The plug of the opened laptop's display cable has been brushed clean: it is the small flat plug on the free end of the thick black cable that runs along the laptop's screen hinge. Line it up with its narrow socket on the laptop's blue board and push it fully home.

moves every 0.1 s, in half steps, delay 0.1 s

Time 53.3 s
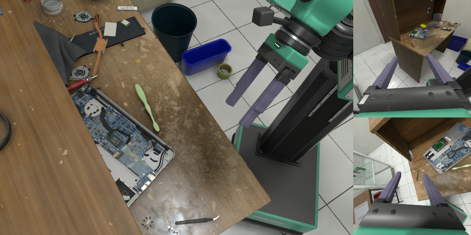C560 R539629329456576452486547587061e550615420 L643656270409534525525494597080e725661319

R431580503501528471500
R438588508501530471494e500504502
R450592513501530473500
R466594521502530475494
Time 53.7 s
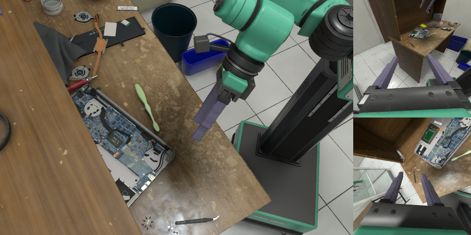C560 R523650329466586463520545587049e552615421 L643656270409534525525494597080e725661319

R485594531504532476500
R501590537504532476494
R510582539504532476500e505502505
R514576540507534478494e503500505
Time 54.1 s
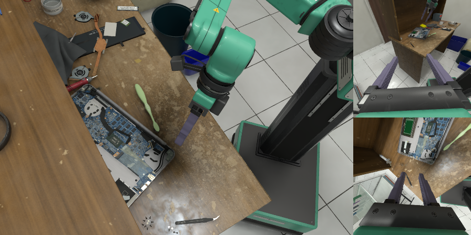C560 R521669335474592471544538581037e553614423 L643656270409534525525494597080e725661319

R503570534507534480500e494500493
R484564525509534479493e481504480
R469560516509534479500
R465560515510534481494
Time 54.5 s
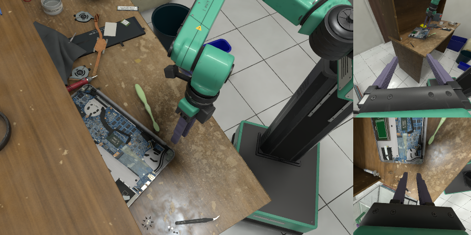C560 R518686342485598484572522566024e550615419 L643656270409534525525494597080e725661319

R463558518510534483500
R466556519513534484496
R470548518511530487500
R475540515510526489500
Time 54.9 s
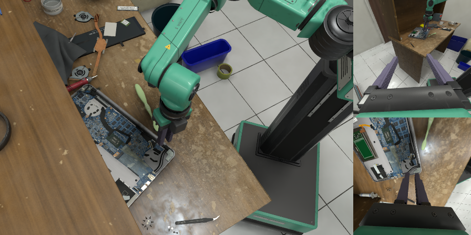C560 R511698346496600495588506547014e544617411 L643656270409534525525494597080e725661319

R480530511508522492500
R486520510507516496500
R493510506504508499500
R499502502500504500497
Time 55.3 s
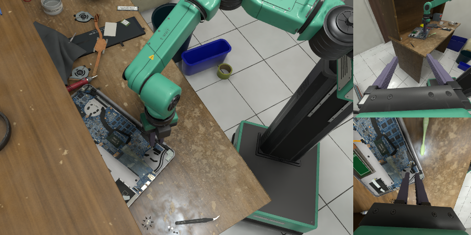C560 R507704347500600501593500536014e541618406 L643656270410534525525494597080e725661319

R500498502498500500497
R502498501500500500497
hold
hold
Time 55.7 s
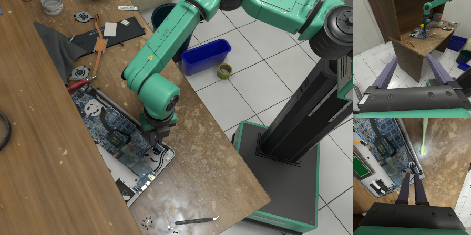C560 R507704347500600500593500535011e541618406 L643656270409534525525494597080e725661319

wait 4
R502496501
hold
hold
hold
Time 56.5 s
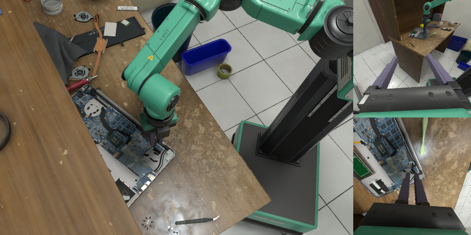C560 R507704347500600500593500536011e541618406 L643656270409534525525494597080e725661319

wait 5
R499520494
R495540487
R496540491
R500530498
